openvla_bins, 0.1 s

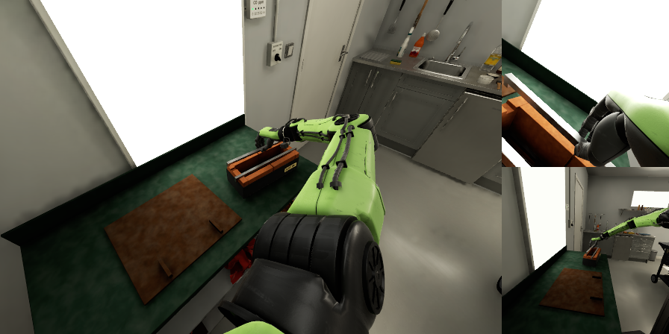R 47 -86 889, -27 57 78, -72 -65 23, 6, tips 17 37 124, 21 60 126, 4 57 125, -13 53 121. Base. Head -60 45. Camera 736, 0 -71 -70

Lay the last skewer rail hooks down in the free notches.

128 128 128 128 128 128 0 128 128 128 128 128 128 128 128 128 128 128 128 128 128 128 128 128
